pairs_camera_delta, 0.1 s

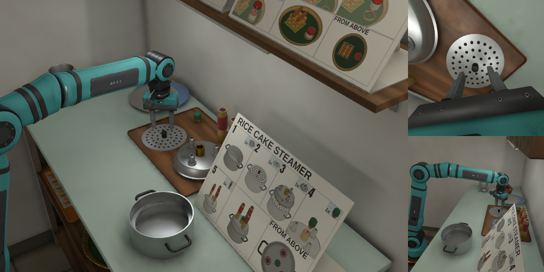R -141 -39 1604, 1 81 59, -99 -6 10, 50. Camera 968, -1 -81 -59

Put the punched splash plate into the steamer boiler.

position x=+1 y=+13 z=+8 rotation rx=+0.0 ry=-0.3 rz=+0.4
